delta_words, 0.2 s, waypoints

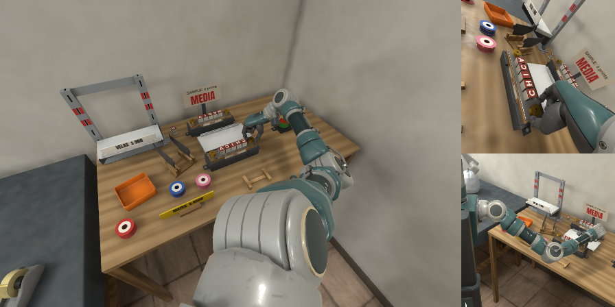R 90 568 624, -2 100 -1, -96 -1 29, 13, tips 15 28 124, 16 68 125, 6 43 69, -10 41 62, -21 39 56. Base. Head -72 47. Camera 1445, 0 73 68, 100 0 0

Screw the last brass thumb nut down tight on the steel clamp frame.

R near 1 ccw 2 close 13t501512497i501489497m500500500r500500500l500500501 B500500500 E500500
